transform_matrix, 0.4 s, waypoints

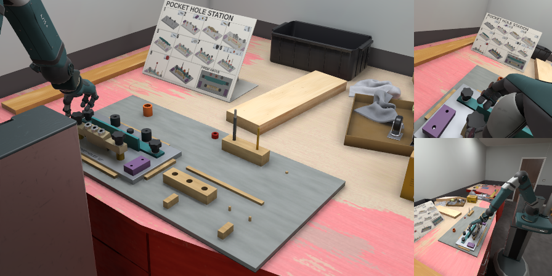R 350 -473 124, 39 1 -92, 2 -100 0, 45, tips 15 17 124, 24 77 125, 7 77 125. Base. Camera -736 309 779, 53 -68 -50, -78 -62 1
matrix: 0.922 0.018 0.387 0.350 0.016 -1.000 0.007 -0.473 0.387 0.000 -0.922 0.124; gripper: 0.045; thumb: 0.015 0.017 0.124; index: 0.024 0.077 0.125; middle: 0.007 0.077 0.125
base: 0.000 0.000 0.000

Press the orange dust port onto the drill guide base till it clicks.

matrix: 0.970 0.194 0.145 0.333 0.195 -0.981 0.010 -0.630 0.145 0.019 -0.989 0.145; gripper: 0.046; thumb: 0.016 0.016 0.124; middle: 0.006 0.077 0.125
